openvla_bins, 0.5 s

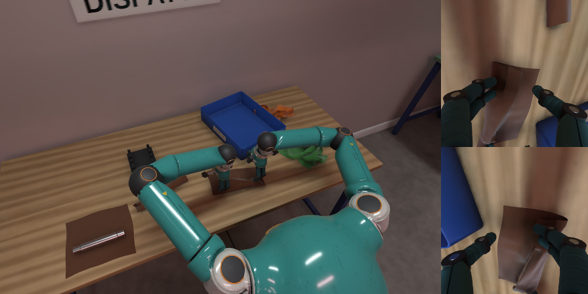R 142 94 1190, -12 48 87, 37 83 -41, 65, tips 0 -39 146, 12 39 147, -12 48 147. L -8 137 1142, -12 48 87, -38 -83 41, 60, tips 0 39 146, 12 -38 147, -12 -39 147. Base. Camera 977, 1 -69 -72

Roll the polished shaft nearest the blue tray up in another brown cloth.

127 122 125 133 126 129 123 128 128 128 128 128 128 128 120 127 127 122 126 132 126 129 121 128 128 128 128 128 128 128 128 128 128 128 128
